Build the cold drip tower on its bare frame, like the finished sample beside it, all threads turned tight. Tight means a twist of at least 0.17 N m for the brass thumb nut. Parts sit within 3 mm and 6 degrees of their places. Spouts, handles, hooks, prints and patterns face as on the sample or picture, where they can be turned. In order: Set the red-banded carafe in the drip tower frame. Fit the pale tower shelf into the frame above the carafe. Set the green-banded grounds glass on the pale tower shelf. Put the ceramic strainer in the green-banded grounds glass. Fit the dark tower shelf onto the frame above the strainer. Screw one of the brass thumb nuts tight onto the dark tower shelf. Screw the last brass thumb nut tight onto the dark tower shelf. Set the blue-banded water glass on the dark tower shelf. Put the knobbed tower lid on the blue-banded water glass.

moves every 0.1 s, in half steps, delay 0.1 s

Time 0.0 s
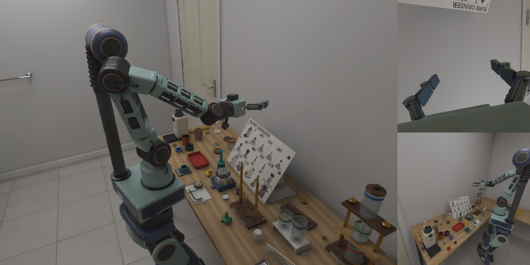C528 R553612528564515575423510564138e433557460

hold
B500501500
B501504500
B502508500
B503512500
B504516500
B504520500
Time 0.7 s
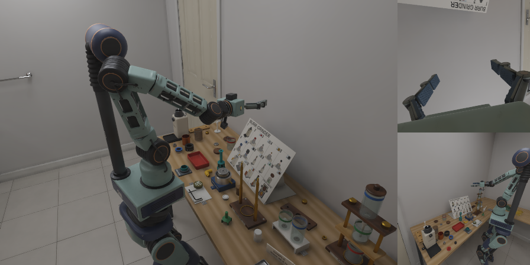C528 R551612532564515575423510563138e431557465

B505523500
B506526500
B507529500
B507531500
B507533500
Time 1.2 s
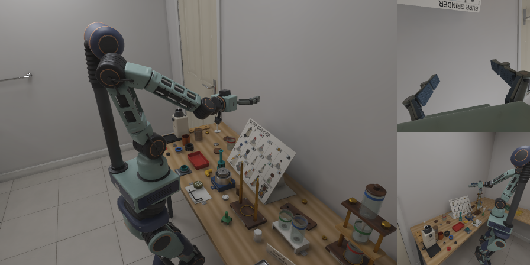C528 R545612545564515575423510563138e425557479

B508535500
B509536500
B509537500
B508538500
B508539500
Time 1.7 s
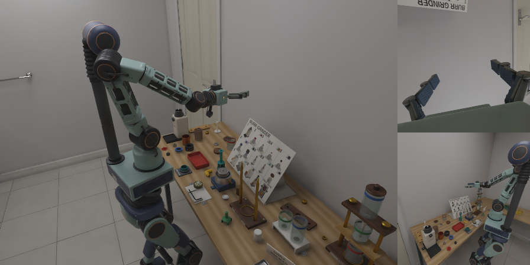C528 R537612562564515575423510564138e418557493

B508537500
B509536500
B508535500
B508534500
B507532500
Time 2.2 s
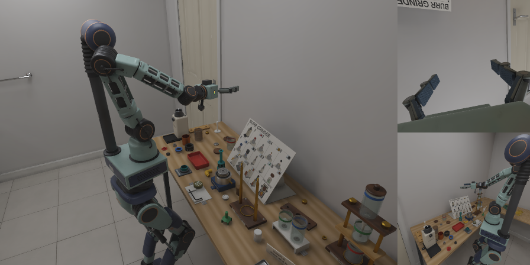C528 R528612580564515575423510564138e409557512

B507529500
B506526500
B505523500
B504520500
B504516500
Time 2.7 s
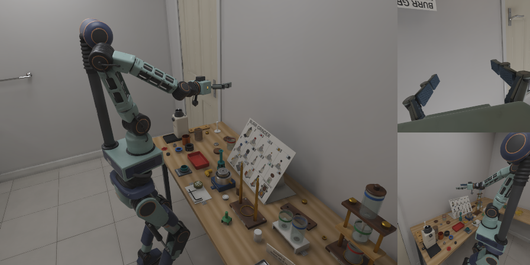C528 R521612595564515575423510564138e402557526

B503513500
B502509500
hold
hold
hold
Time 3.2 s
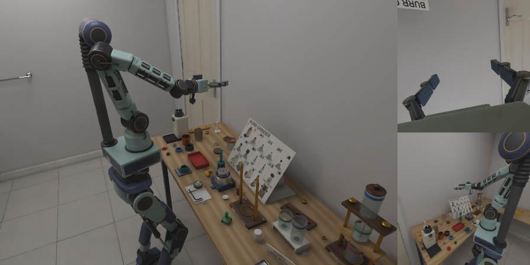C528 R518612601564515575423510564138e399557532

R502512506494490505500
R505526514484478512500
R511544522473464521500
R512558526463452524500
R512568529456446521500
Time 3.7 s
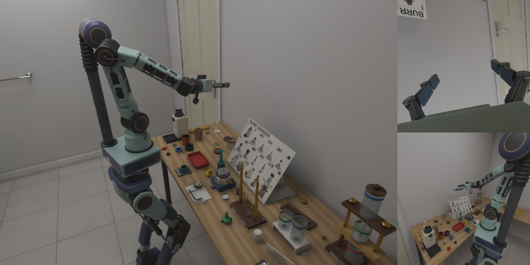C528 R519617603549529582413509549138e408554540

R512572529453444518500
R511572527451442512500
R512576529448436507500
R514578532447434500500
R514578532450434493460
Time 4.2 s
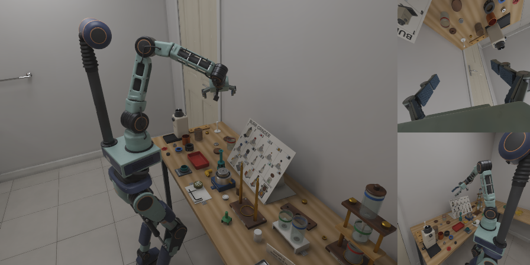C528 R522636610497570571400504492138e442559575

R515576529451432485460
R517574529453434478460
R517574529457434470460
R517572529462434464460
R519570528467436457467e455510557
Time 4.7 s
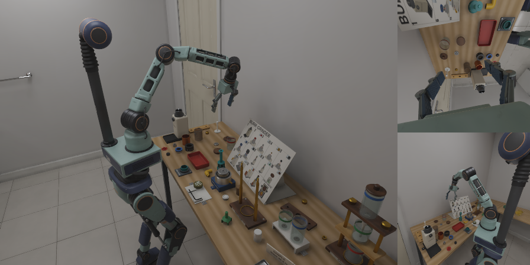C528 R528660618481597518431500428099e454573599

R520570530472436451500e438500547
R520572530477436447500e430490533
R519570528485438444500e432486519
R521570527492438443500
R519568528499440443500
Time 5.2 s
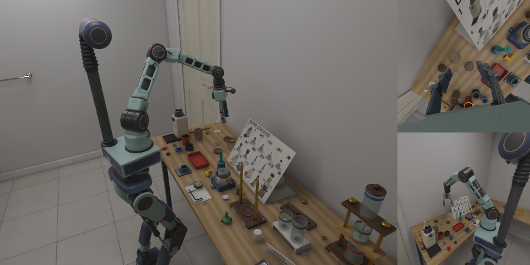C528 R533678625520598496480500402074e441573607

R519564525503446445500
R516560521507452450500
R515556516510456454500e583498447
R518560517514458459500e607522459
R516568521518462464500e612552485
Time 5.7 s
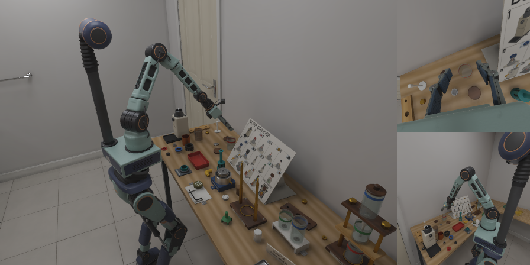C528 R538696632560577519531499405074e446571602

R509560518514476479500e584556501
R504542509508490491500
R503520500
R502508496502500499500
R500500497
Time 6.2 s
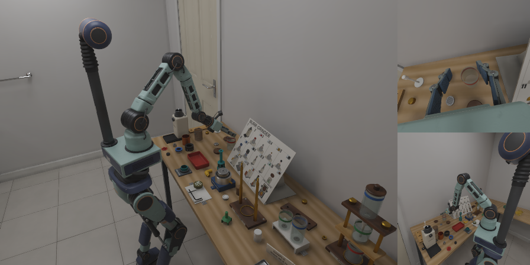C528 R540710636568563538549500413074e465583602

hold
hold
hold
R497506490
R497514482
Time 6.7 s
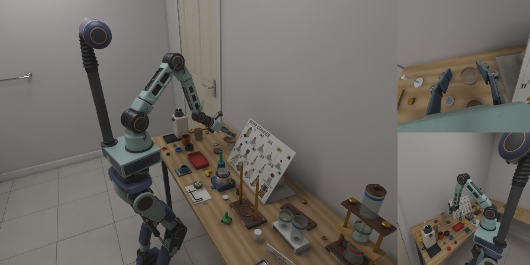C528 R540710636568563538549500413074e465583602

R500530487
R506542495
R508546501
R507542502
R505532504
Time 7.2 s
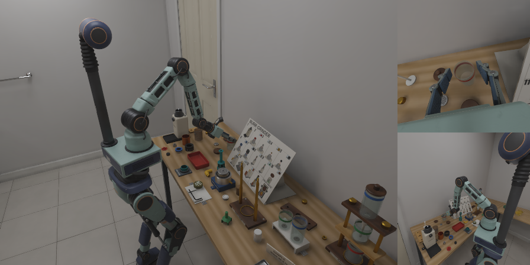C528 R541719634568563538549500413074e470589604

R504522502
R501510502
hold
hold
R500498500501500502473
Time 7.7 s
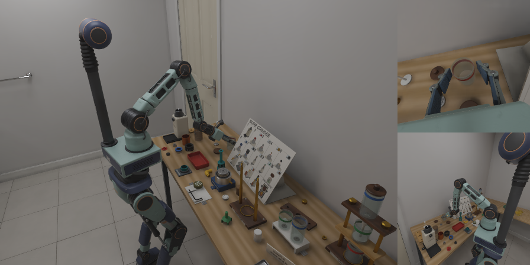C528 R542723634568563538549500413074e472594606

hold
R502500499500500500500
hold
hold
hold
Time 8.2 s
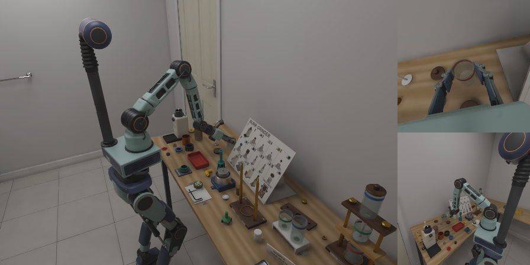C528 R542723634567563539549501413058e473594605

hold
hold
R500484500
R499462498
R495436494500502500500
R492420483500504500500
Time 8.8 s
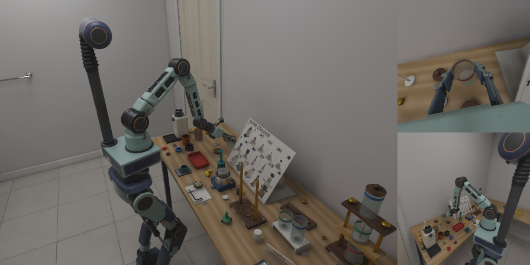C528 R541718634568563538549500413057e471590604

R482412463500508500500
R475414444500514500500
R475422428500518500500
R480432417500520500500
R486438410500522500500
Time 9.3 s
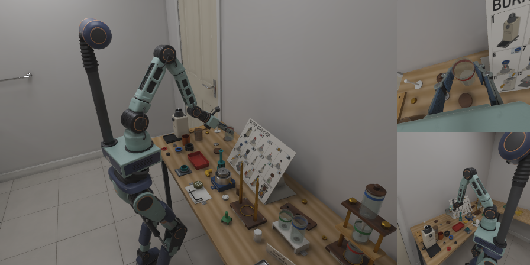C528 R536695620571563530538500408057e456571592

R494446406500524500500
R506452402500524500500
R514454396500524500500
R520460394500524500500
R523464395499524498500
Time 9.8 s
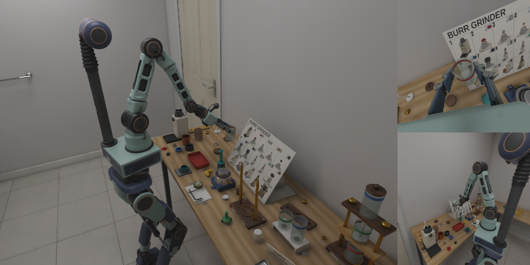C528 R536681593576564514518501402057e443559578

R524468393499522498500
R523472395500522500500
R523474392500524500500
R523476392499524498500
R523476395499524498500
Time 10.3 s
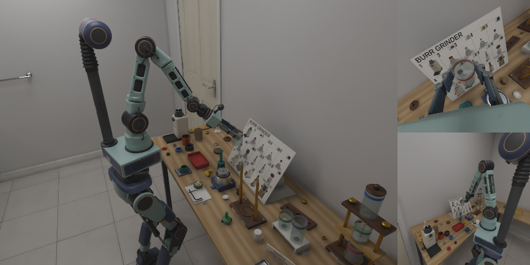C528 R543672561577563496494501400057e438556567

R523476392500524500500
R524476393500524500500
R527474394499526498500
R528472395499526498500
R527470397499526498500
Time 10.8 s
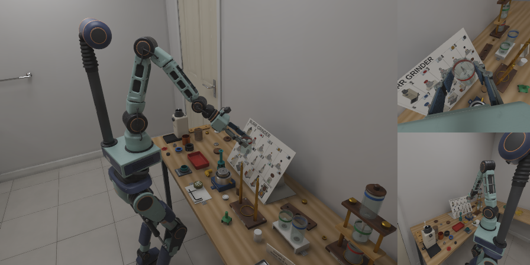C528 R549666535575563480474501404057e439556564

R526474395499528498500
R525484398499530498500
R517506404499530498500
R508528411499528498500
R496556422499528498500
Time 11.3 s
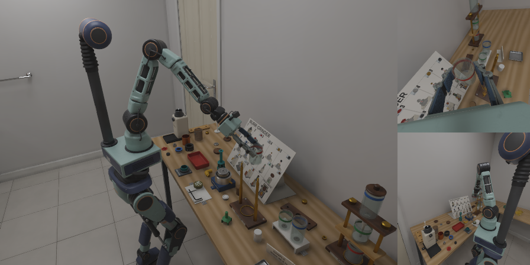C528 R555663507567563461449501414057e449560566

R484578437499526498500
R477592450500522500500
R474598459501520502500
R473604465501516502500
R475604474500514500500
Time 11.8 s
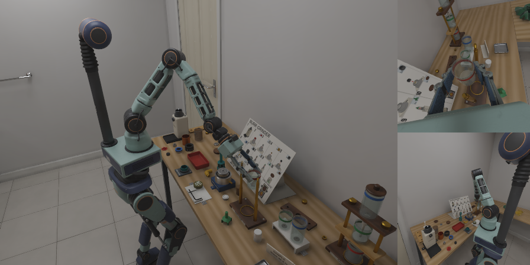C528 R550686492557563447431501427057e469571567

R477598480500512500500
R482590486501508502500
R488570491501504502500
R495544496
R496522498
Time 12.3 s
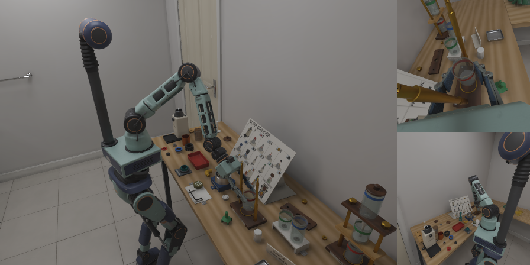C528 R546710488552563442425500433057e486588564

R498508497502500499500
hold
hold
R496506505
R497512512498500501500
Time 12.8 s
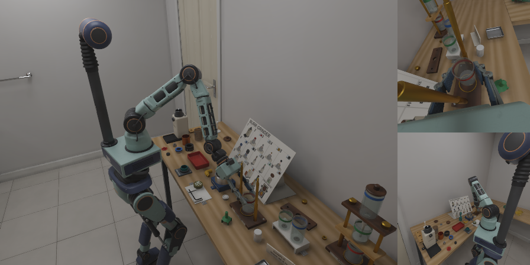C528 R546712488552563442425501434057e488590564

R500520513
R502522509
R501522504
R501516502
R500514500
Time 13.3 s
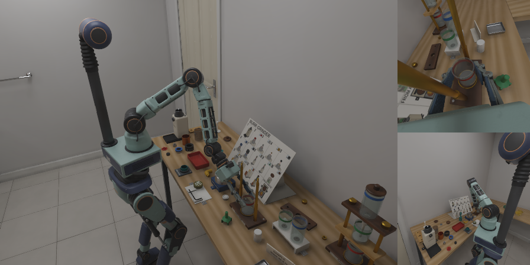C528 R545718490551563442425500434057e491595566

R500512500
R499510498501500502500
R500504497
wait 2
R500500500500500500500
hold
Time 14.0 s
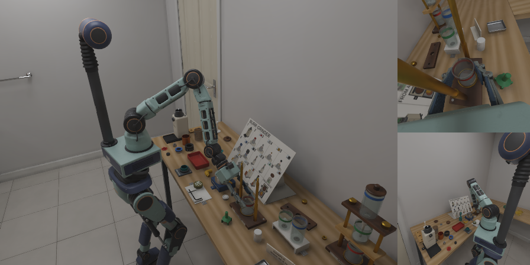C528 R545719490551563442425500434057e492596566

hold
hold
R502500499500500500511
hold
hold
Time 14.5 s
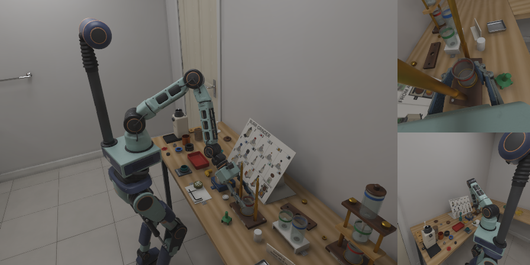C528 R545719490552563442425500434064e491596566

hold
R495500506
R484496515
R473492528
R466488538
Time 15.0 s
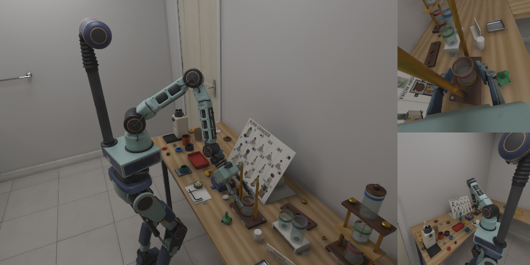C528 R543719492551563442425500434069e491595567

R463486544
R462484542
R460484543
R460484546
R461480555501498502500
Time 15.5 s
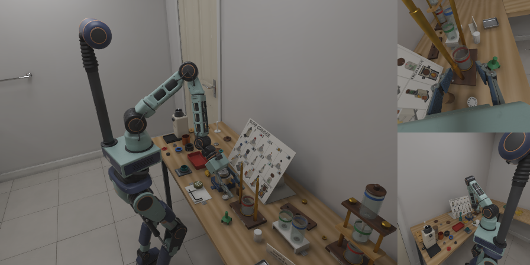C528 R531714506552563442425500434069e483588577

R463472571504494505500
R469462584505492506500
R479458591506488508500
R488460597508484511500
R494462600510482513500
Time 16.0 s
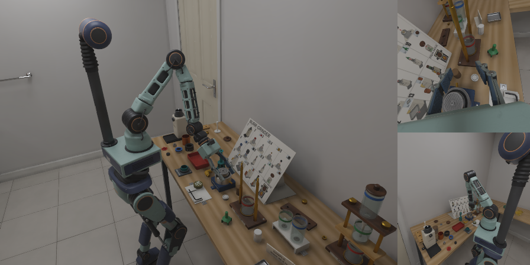C528 R525705526553568449431499427069e469576585

R494466600508482511500
R490474603508482511500
R486480604508480511500
R483484603508480511500
R481490597507482512500
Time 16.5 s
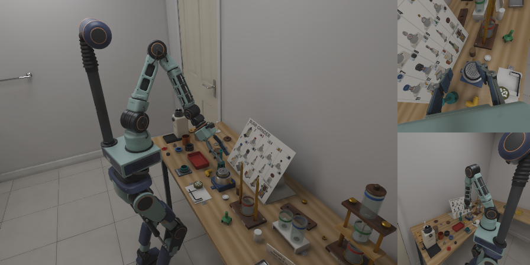C528 R521696557552578467447499415069e442565593

R484494585504484509500e441506548
R487496575503486508500e470492503
R485498569504488509504
R479500584506486511500
R477502598504482512500
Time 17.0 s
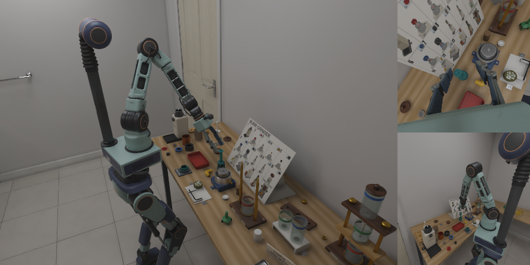C528 R517695577550583476458499409070e435563595

R476502607505480514500
R476504604505480514500
R478506603504480512500
R477508605505480514500
R476510604504480515500
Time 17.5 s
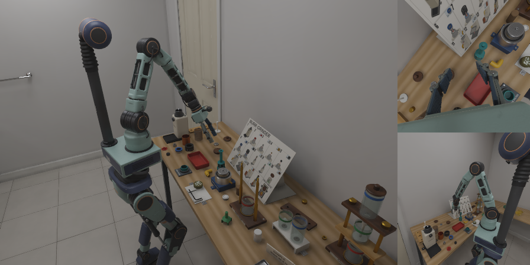C528 R511696606543589488476499403073e437561588

R478510603503480513500e518514517
R476510607503478513500e520516523
R474512605503478513500e525518523
R478512600503480513500e536522518
R476514601503480513500e545528516
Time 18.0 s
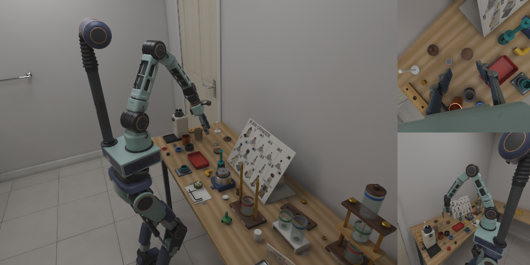C528 R504699635533594497495498400073e443565593

R476514604501480514500e552534518
R476514604500480513500e556540520
R476516604500482513500e553546527
R475516602501482514500e553554530
R473518603501480514500e549560535
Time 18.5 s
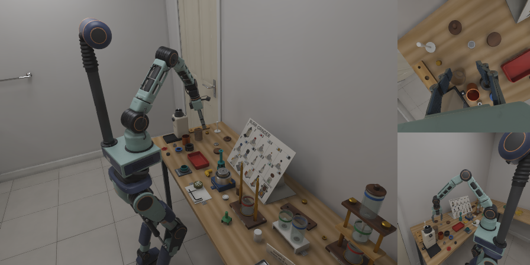C528 R497703663520598501513498401073e457576600

R474518601500480513500e542566541
R474518601498480511500e538576546
R474520601497480512500
R476526601498482514500
R477534595498482511500
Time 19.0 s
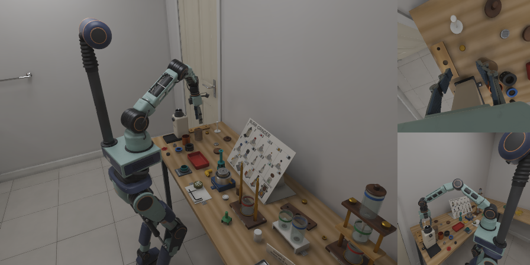C528 R490709694505600500533499406073e469602616

R479546579497484510500e496606558
R486552558499490506500
R494548535501496504500
R498534517
R501516504502498499500
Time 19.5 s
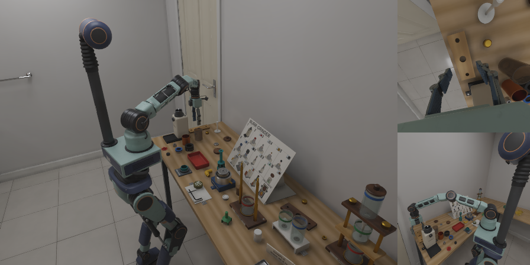C528 R486720708499600498541499409073e467622627

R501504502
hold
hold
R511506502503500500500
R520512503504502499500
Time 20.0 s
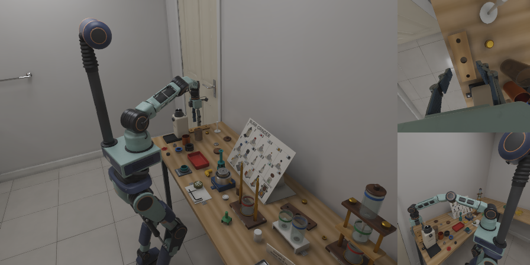C528 R486722708500600499542499409073e466624628

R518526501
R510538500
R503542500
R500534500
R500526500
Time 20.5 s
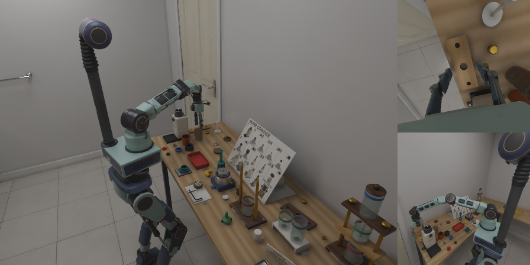C528 R490731708500600501541501409073e468630628

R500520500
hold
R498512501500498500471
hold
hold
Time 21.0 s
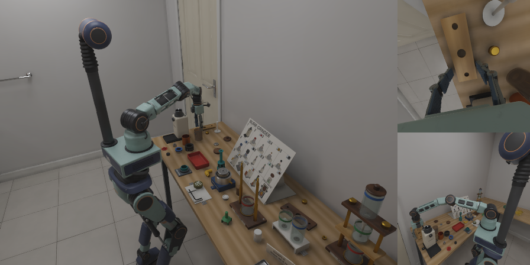C528 R490733708501600500541500409067e467632629

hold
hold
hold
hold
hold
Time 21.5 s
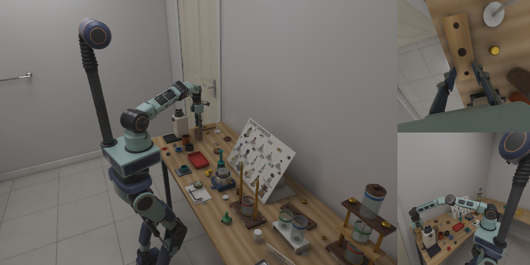C528 R490731709501600500541500409047e467632629

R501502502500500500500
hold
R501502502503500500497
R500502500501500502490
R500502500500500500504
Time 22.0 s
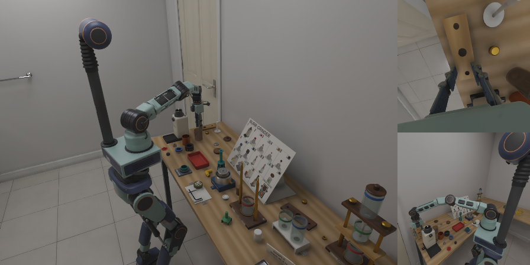C528 R490731709501600500541500409039e467632629

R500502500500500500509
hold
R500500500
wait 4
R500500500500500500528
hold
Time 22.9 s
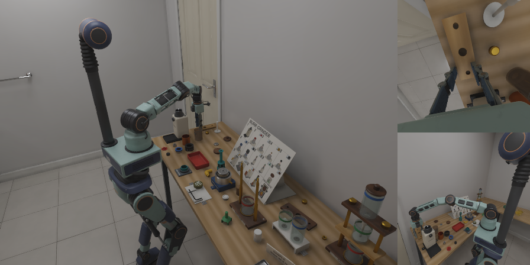C528 R490731709501600500541500409044e467632629

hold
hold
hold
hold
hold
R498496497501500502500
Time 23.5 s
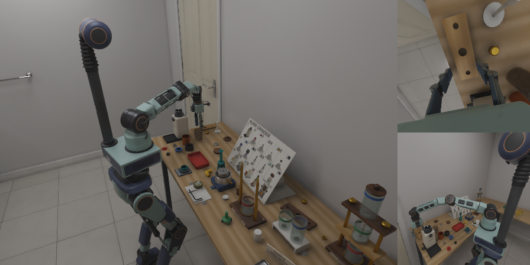C528 R490731709501600500541500409072e467632629

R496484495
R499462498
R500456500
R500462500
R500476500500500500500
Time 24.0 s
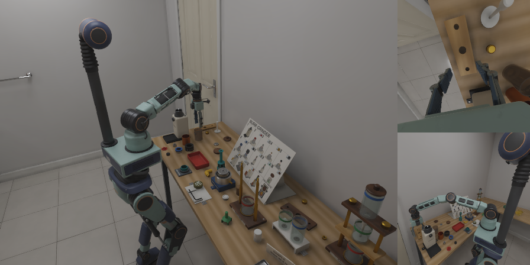C528 R490724708500600501541501409072e468626627

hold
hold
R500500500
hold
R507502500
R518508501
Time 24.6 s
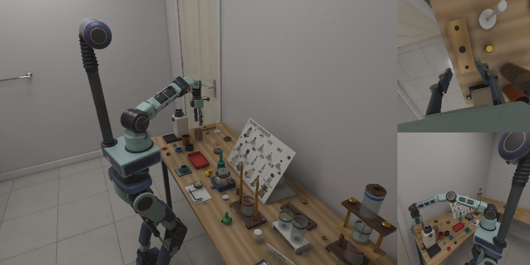C528 R490721708500600501541501409072e468625627

R524518499500502500500
R520530500
R516538501
R506544501
R500538500
